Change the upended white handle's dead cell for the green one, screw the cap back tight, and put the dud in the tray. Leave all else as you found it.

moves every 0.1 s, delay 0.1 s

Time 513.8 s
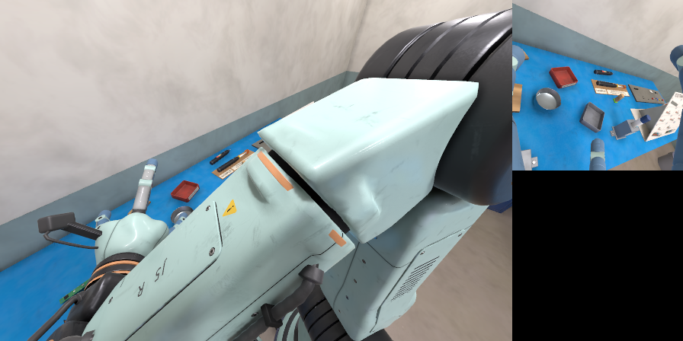C540 R446567309468520593593487535142t500418647i571541647m429541647e534511281

hold
B503503500
B511509500
B521517500
B529524500
B535529500
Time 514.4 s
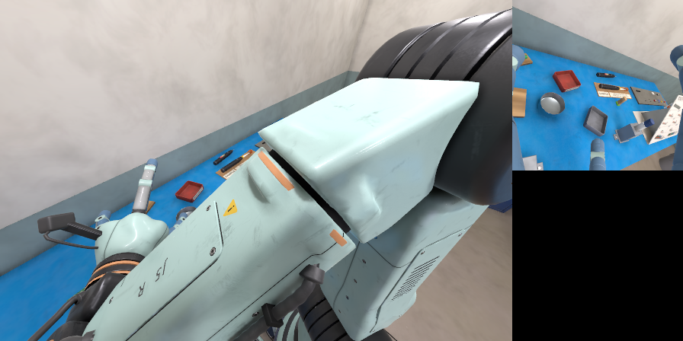C540 R446567309468520593593487535142t500418647i571541647m429541647e536511281

B536529501
B533527501
B527522500
B518515500
B507506500
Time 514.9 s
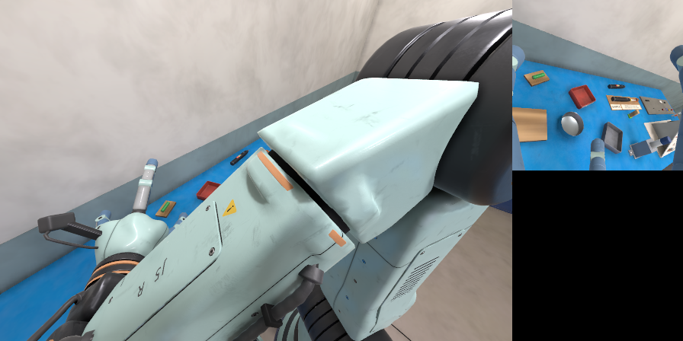C540 R446567309468520593593487535142t500418647i571541647m429541647e535511281

hold
hold
hold
hold
hold
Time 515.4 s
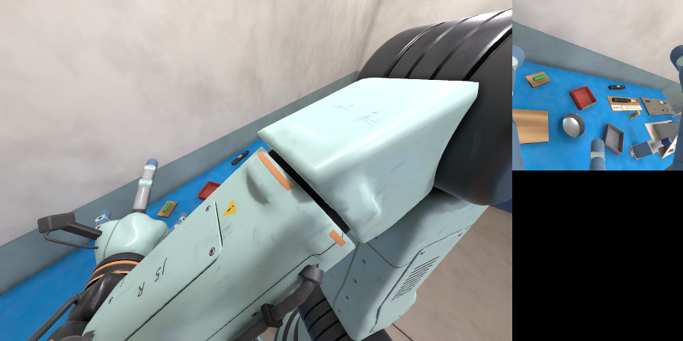C540 R446567309468520593593487535142t500418647i571541647m429541647e534511281

hold
R509503513493510514500t500504500i496498500m504498500
R517506526486519528500t500512500i490494500m510494500
R520507530485524534500i490494500m510494500
R522507530486526537500t500510499i491495499m509495499
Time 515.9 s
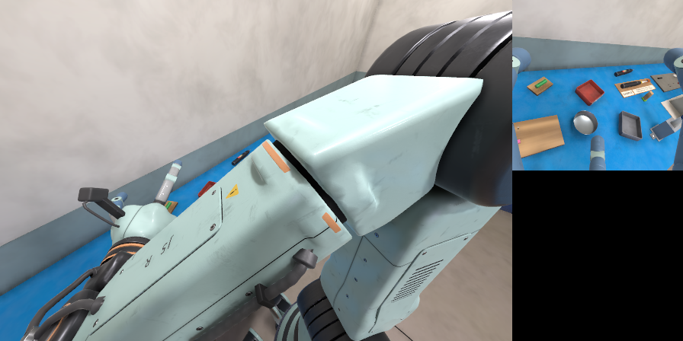C540 R451569316479525595597517517131t500426647i563537647m437537647e536511280

R523507528488528539500t500506500i491495500m509495500
R523506526490528539500t500505500i490495500m510495500
R522505525493528539500t500505500i490494500m510494500
R522506524495529540500t500507500i490494500m510494500
R521505523497530540500t500508500i490494500m510494500
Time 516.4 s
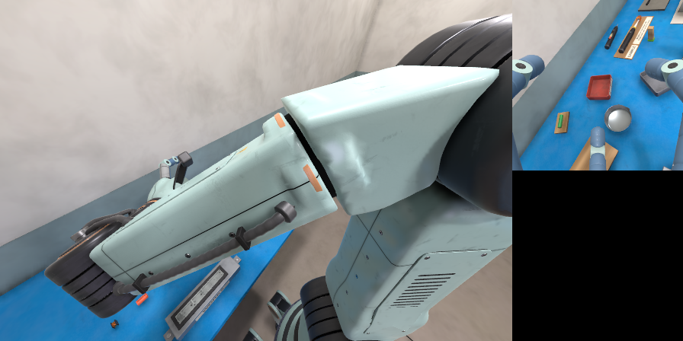C540 R464573331505538592553577465101t500437647i549528647m451528647e538510278

R520504522499529539500t500508500i490494500m510494500
R519504522501529539500t500508500i490494500m510494500
R518503522502530539500t500509500i490494500m510494500
R517503522504531538500t500509500i489494500m511494500
R517503523506531537500t500511500i490494500m510494500
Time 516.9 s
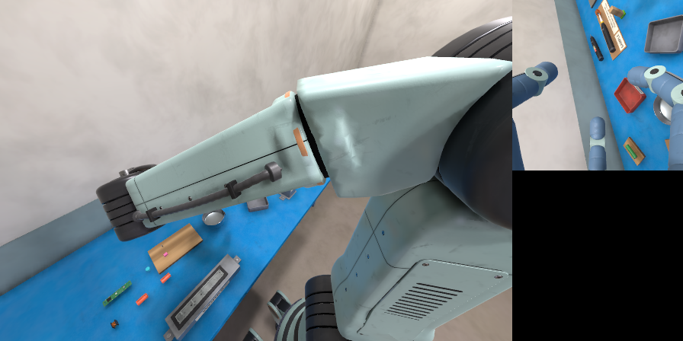C540 R476575343522549584464585460070t500450647i534520647m466520647e540510275

R517503524507531537500t500512500i495497500m505497500
R517503523508532536500t500512500i496498500m504498500
R518503523509534535500t500505500
R518503523510534533500t500504499i492496498m508496498
R519503522511535532500t500505500i499500500m501500500
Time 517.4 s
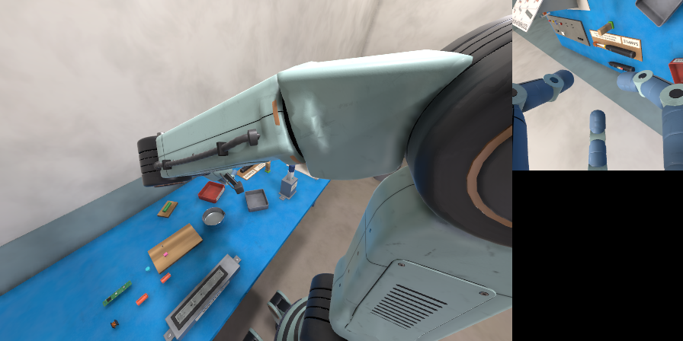C540 R487577357536558573408533520045t500465647i525515647m475515647e535510273

R521504520511537531500t500506499i494496498m506496498
R522505518511538529500t500503500i503501500m497501500
R522505517512539528500
R522505515512540526500i504502501m496502501
R523504513512540525500
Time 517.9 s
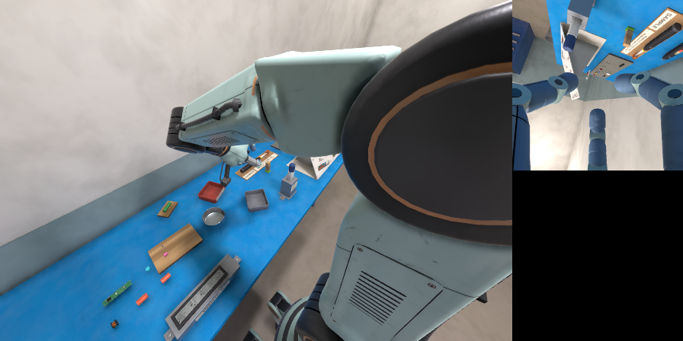C540 R499580366548567557437481575042t500470646i525514646m475514646e530510274

R522504512513541524500
R521504511513541522500
R520505511513542521500
R520505510513542520500
R520504509513543519500
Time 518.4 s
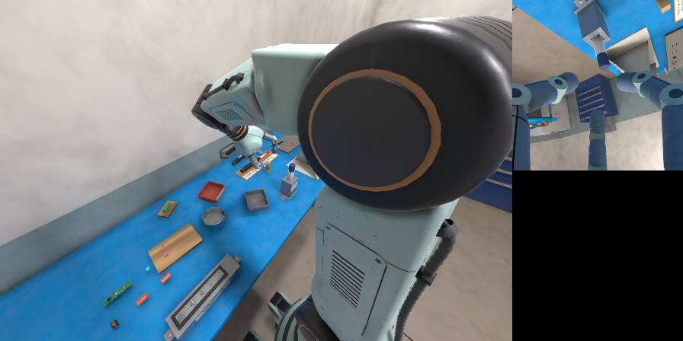C540 R512583372552579532530448580043t500470646i526515646m474515646e524512281

R519503509513544518500
R518503510513545517500
R517503510512544516500
R516503510511545515500
R516502510511546515500
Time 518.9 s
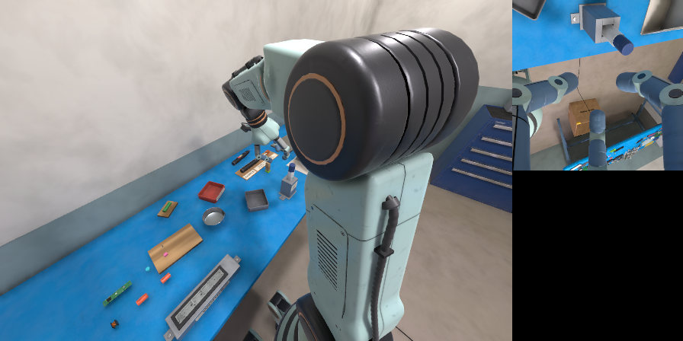C540 R521585376543589513587455521043t500470646i526515646m474515646e522513287

R516501511511545514500
R516500511510546513500
R515500512508546513500
R515500514507546513500
R517499515506546512500
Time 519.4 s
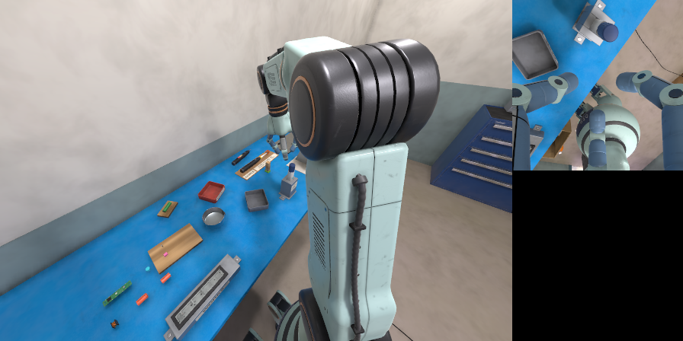C540 R529586383520598500570486430043t500470646i526515646m474515646e524516297

R517500515506546512500
R515507513504541511500
R513515511503534510500
R507522507502519506500
R502524502
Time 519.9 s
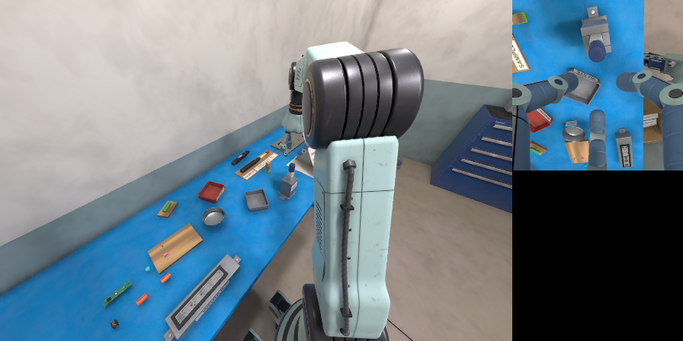C540 R536592389500600500512500401043t500470646i526515646m474515646e528518304

R500516500
hold
hold
hold
R503505502500501500500
R506512504500502500500
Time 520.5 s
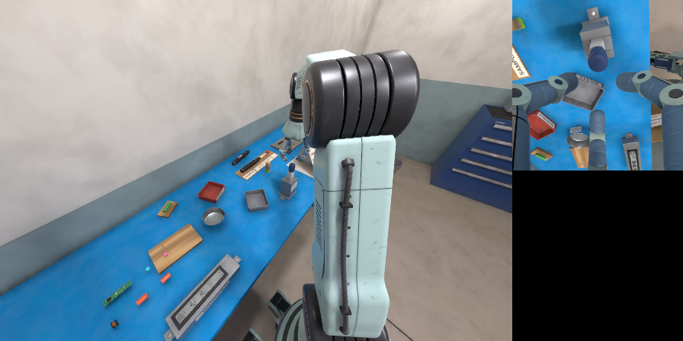C540 R536596389500600500512500401043t500470646i526515646m474515646e528518305

R508520505500502500500
R507524505500502500500
R504522502
R501519500
R500513500
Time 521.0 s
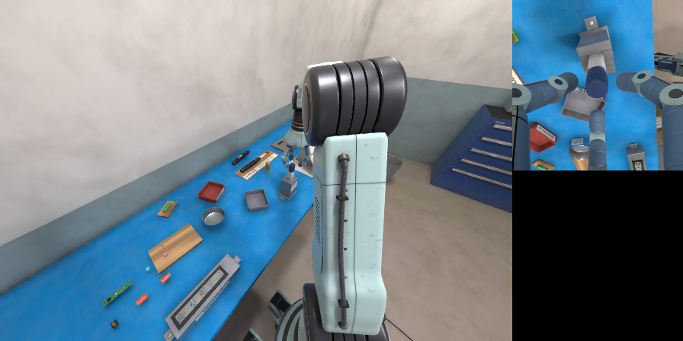C540 R540607392499600500509500400043t500470646i526515646m474515646e529520309

R500510500
R500507500
R500504500
R500502500
hold
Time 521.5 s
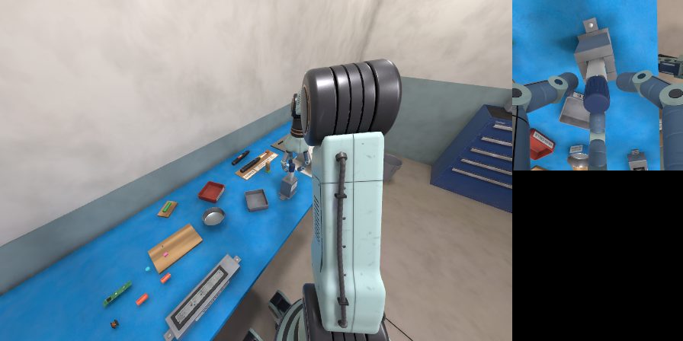C540 R540611392500600500509500400043t500470646i526515646m474515646e529521310

hold
hold
Rt500504500i496498500m504498500
hold
Rt500504500i496498500m504498500
Rt500504500i496498500m504498500
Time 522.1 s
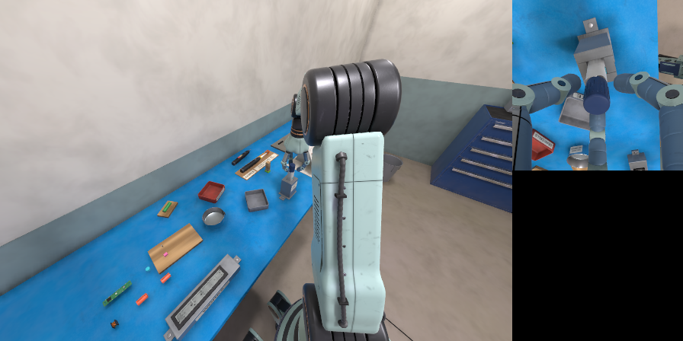C540 R540611392500600500509500400037t500473646i523513647m477513646e529521310

Rt500504500i496498500m504498500
Rt500504500i496498500m504498500
Rt500504500i496497500m504498500
Rt500504500i496497500m504498500
Rt500504500i496497500m504497500
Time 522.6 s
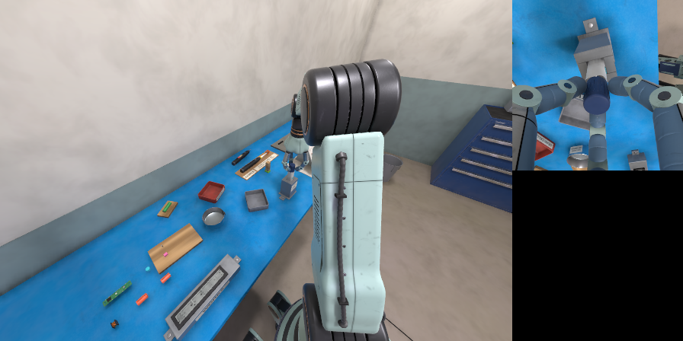C540 R540611392500600500509500400024t500479646i517510647m483510647e529521310

Rt500504500i495498500m504497500
Rt500503499i496498498m504497498
R500500500t500509496i488493493m512493493
Rt500514492i482489488m519489488
Rt500516492i480489488m520489488
R500500500500488500500t500515492i481489488
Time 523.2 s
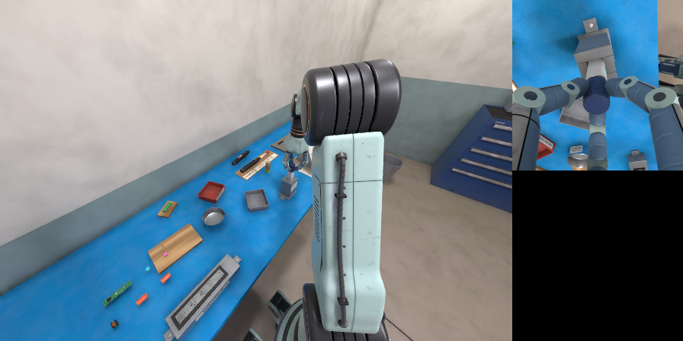C540 R539611392500600500509500400018t500482646i514508646m485509646e529521310

R500499500500466500500m519489488
R500499500500451500500
R500499500501445500500i484487489m521492488
R499499499501444501500i486485490m524494488
R499499499500444501500
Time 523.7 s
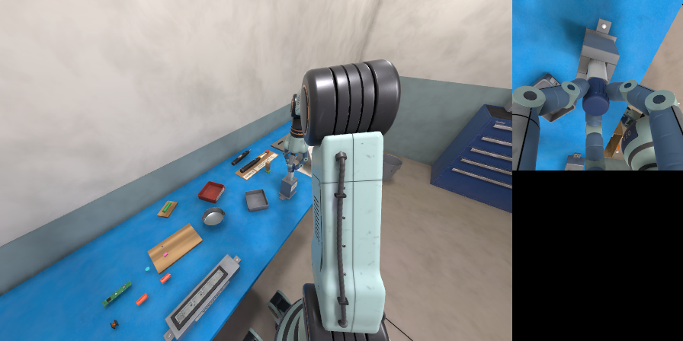C540 R540611392500600500575500434018t500482646i512510646m483507646e529521310

R500499500500445500500
R500500500501446500500
R500500500501445500500i481489488m519490488
R500499500500445500500
R500499500500445501500
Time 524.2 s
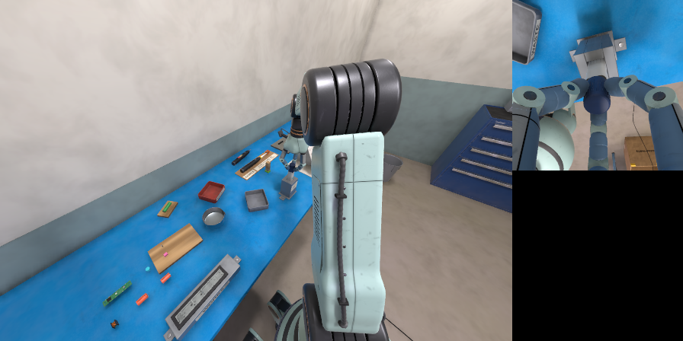C540 R540611392500600501598500521018t500482646i515507646m486509646e529521310

R500499499500446501500
R500499499500446500500
R500500500500444500500
R500500500500444500500
R500499500500446500500
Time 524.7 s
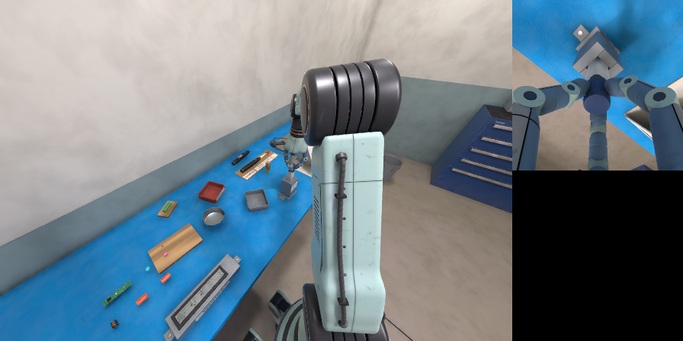C540 R539611392500600500531500595018t500482646i515508646m486509646e529521310

R500499499500446501500
R500500499500446501500m518489489
R501500500500445500500
R501500500500445500500
R500500500500445500500
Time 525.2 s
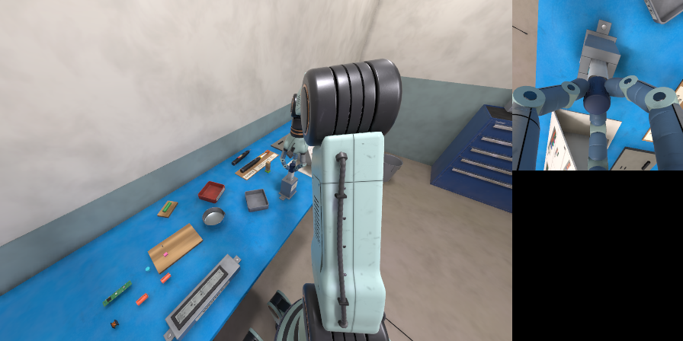C540 R540611392500600500426500568018t500482646i515508646m486509646e529521310

R500499500501446500500
R500499500501445500500
R500500499500445500500
R500500500500445500500
R500499500500446501500
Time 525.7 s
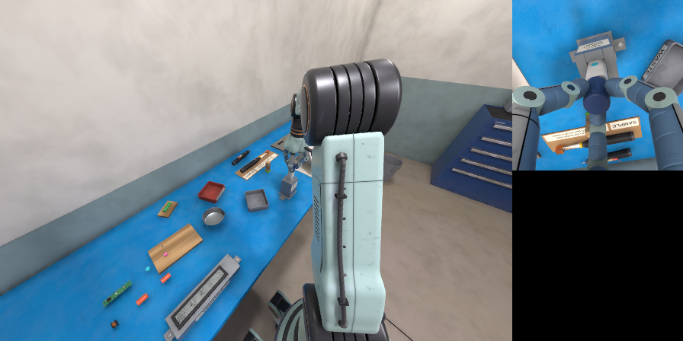C540 R539611392500600500402500480018t500482646i515508646m485509646e529521310

R500499500500446501500
R500500500501445500500
R500500500501458500500
R500499500500480500500
hold
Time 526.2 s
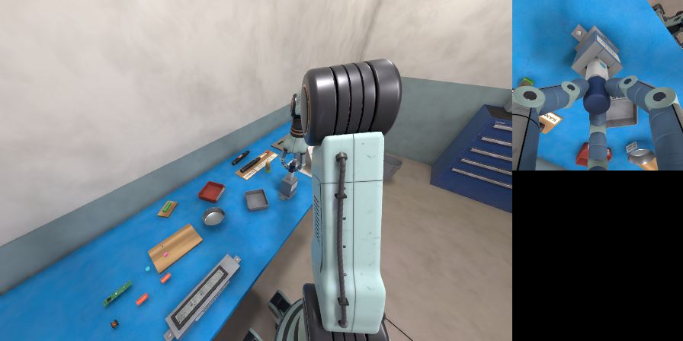C540 R539611392500600500460500408018t500482646i515508646m485509646e529521310

hold
Rt500511495i485491492m514492492
Rt500504499i495497498m505497498
Rt500499500i501501500m499500500
Rt500497500i503502500m498501500
Rt500496499i503502499m497502499
hold
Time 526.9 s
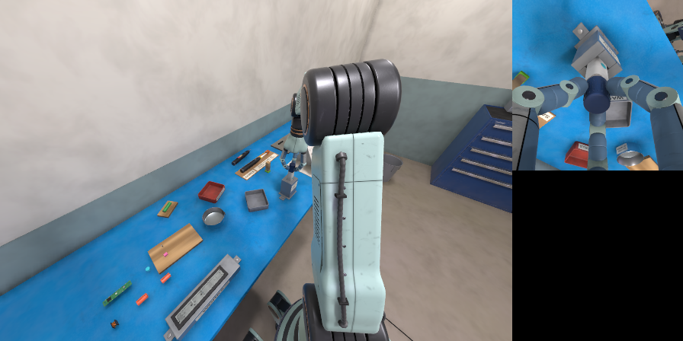C540 R539611392500600500464500407023t500480646i517509647m483510647e529521310

Rt500499500i503502500m497502500
Rt500499501
R500501500500504500500
R500501500500523500500
R500500500500544500500
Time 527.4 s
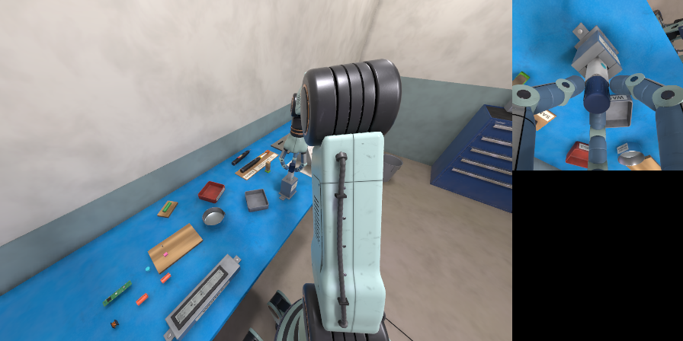C540 R539611392500600500462500407030t500477646i520511646m480512646e529521310

R500500500500552499500
R500500500499554499500m499500500
R500500500499555500500
R500500500500555500500
R500500500500555500500
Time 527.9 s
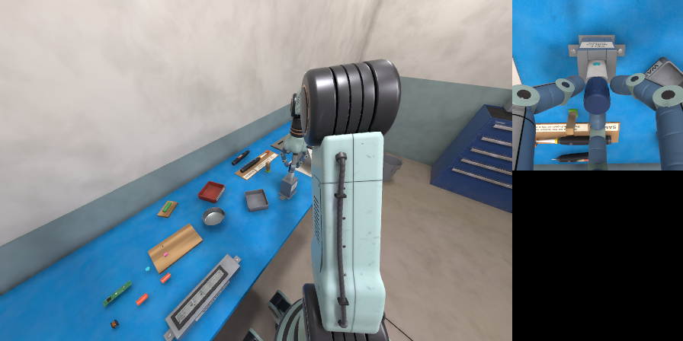C540 R539611392500600500403500476031t500476647i520511646m480512646e529521310

R500500500500555500500
R500500500499554500500
R500500500499554499500
R500500500500555499500
R500500500500554500500
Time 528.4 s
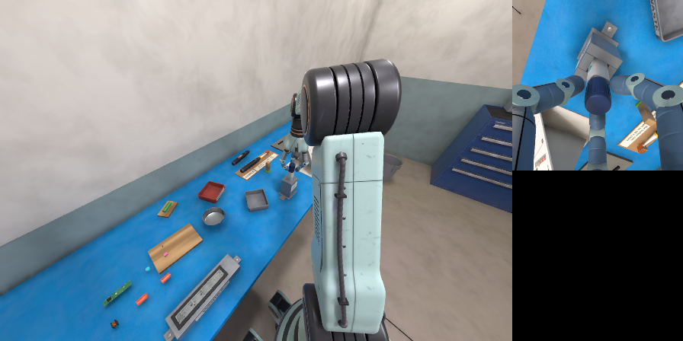C540 R539611392500600500438500579031t500476647i520511646m479512646e529521310

R500500500500555500500
R500500500500555500500
R500500500500554500500
R500500500499555500500
R500500500499554500500
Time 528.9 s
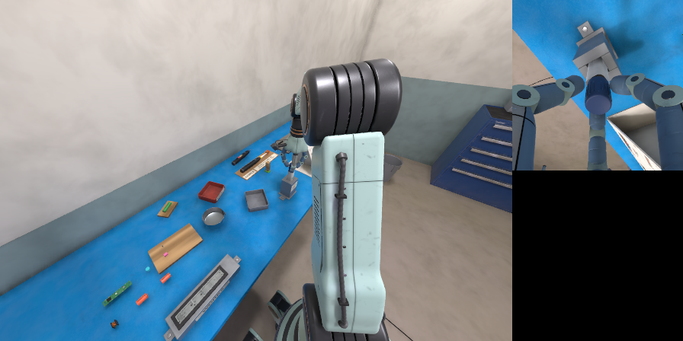C540 R539611392500600500537500593031t500476647i520511646m479512646e529521310

R500500500500554500500
R500500500500555499500
R500500500500555499500
R500500500500555500500
R500500500500554500500
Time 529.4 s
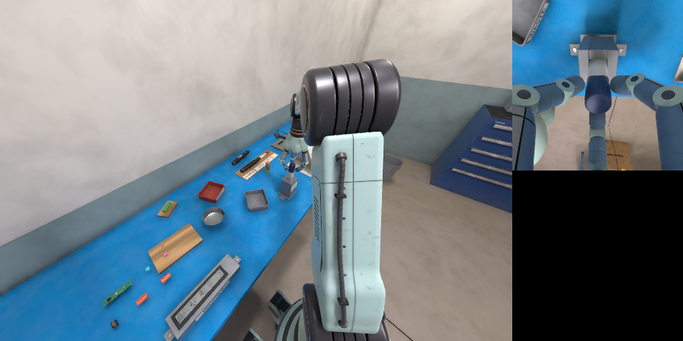C540 R539611392500600500597500525031t500476647i520511646m479512646e529521310

R500500500499554500500
R500500500499554500500
R501500500500554499500
R500500500500554499500
R499500500500555500500
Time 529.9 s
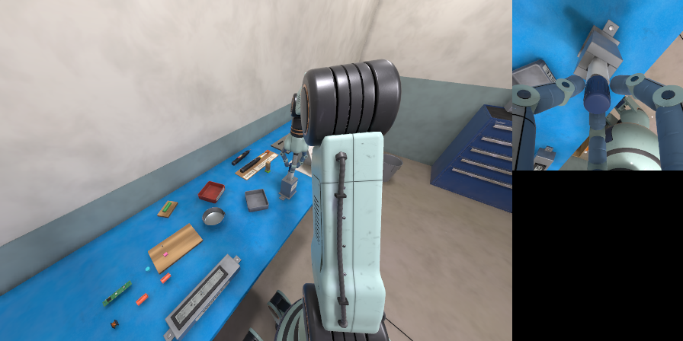C540 R540611392500600500563500423031t500476647i520511646m479512646e529521310

R500500500500551500500
R501500500500531500500
R500500500500511500500
hold
hold
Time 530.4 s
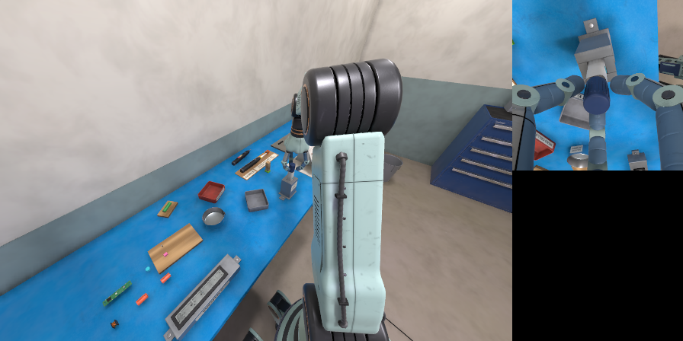C540 R539611392500600500508500400031t500476647i520511646m479512646e529521310

Rt500505500i496498500m504498500
hold
Rt500505500
Rt500505500i496498500m504498500
Rt500501500i496498500
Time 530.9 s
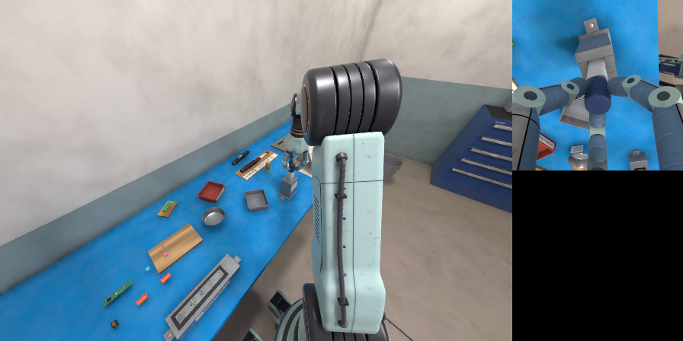C540 R539611392500600500509500400023t500481647i517510646m483510646e529521310

Rt500503499i497498499m503498499
Rt500509495i490494494m510494494
Rt500516492i483490489m518490489
R500500500500496500500t500517491i481489488m519489488
R500499500500477500500t500516492
R500499500500456500500t500515492
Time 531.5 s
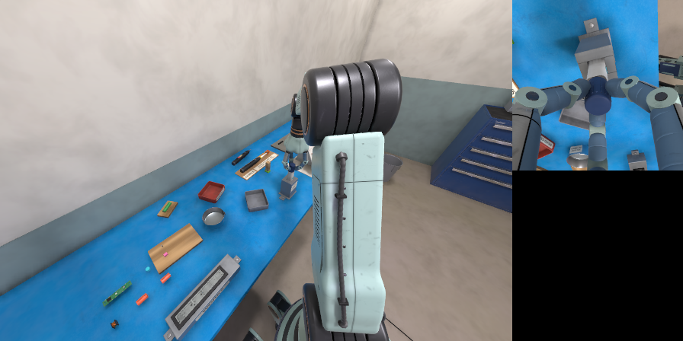C540 R539611392500600500516500401018t500484646i515509646m484509646e529521310

R500499499500447500500
R500499499500446500500i483489489m519490489
R500500500500445500500
R500500500500446501500
R501499500500445501500
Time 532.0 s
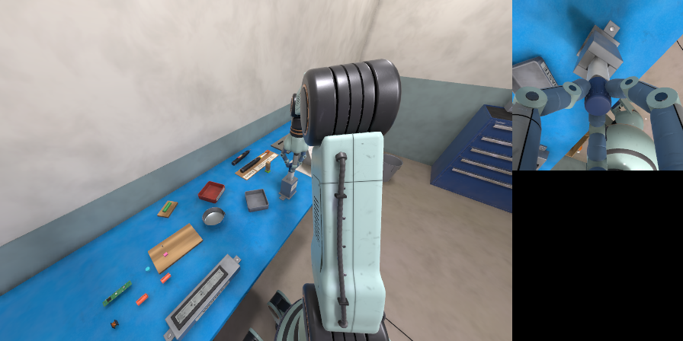C540 R539611392500600500592500460018t500484646i514509646m484509646e529521310

R501499500501446501500
R500500500501445500500
R500500499500445500500
R500499500500445500500
R500500500500446501500
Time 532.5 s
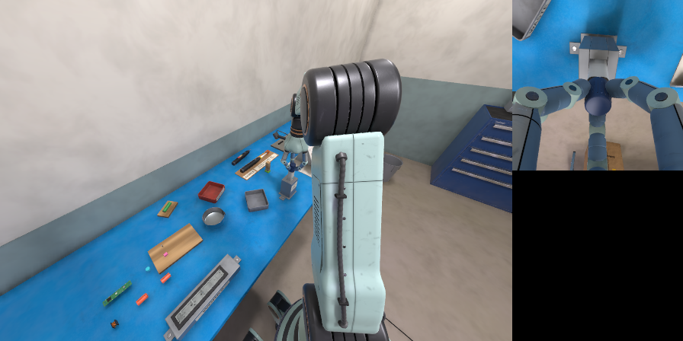C540 R539611392500600500586500550018t500484646i515509646m484509646e529521310

R500500500500445501500
R500500500500444500500
R500500500501445500500
R500499500501445501500
R500499500500445500500
